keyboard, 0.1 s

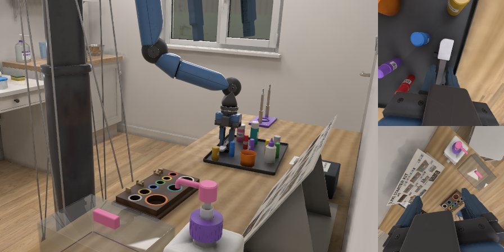R 66 33 694, 13 99 -9, -92 8 -37, 94. L 164 490 1352, -3 100 -8, -92 0 39, 26. Base. Camera 517, 1 30 95, 100 -4 0

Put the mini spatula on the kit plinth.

L> f1 x15
